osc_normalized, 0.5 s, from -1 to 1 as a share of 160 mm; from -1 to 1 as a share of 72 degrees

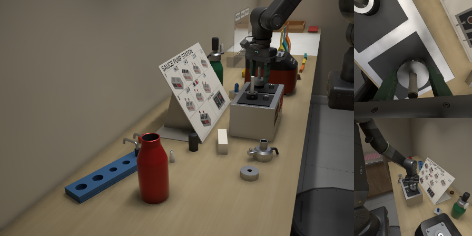R 427 179 163, 0 0 -100, 88 -48 0, 51. Base. Camera 262 1423 540, 35 -85 -40, -93 -36 -4

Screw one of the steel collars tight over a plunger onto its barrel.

[-0.001, -0.004, 0.001, 0.000, 0.000, -0.143, -0.16, 0.000, 0.000, 0.000]
